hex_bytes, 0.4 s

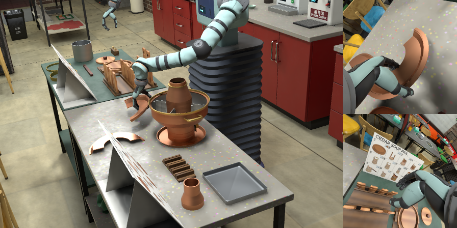R -386 574 2375, 21 97 -11, -98 22 0, 34, tips 12 16 104, 18 62 106, 4 62 105. L -188 839 1872, 46 86 20, 85 -50 18, 61, tips 13 -5 105, 18 -80 106, 4 -78 106. Base. Camera 1687, -3 44 90, 100 7 0

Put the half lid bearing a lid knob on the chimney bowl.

9247A188E96C8DD8BE93F800800800800800800800800800902833755759A227266E6800800800800800800800800800800800800
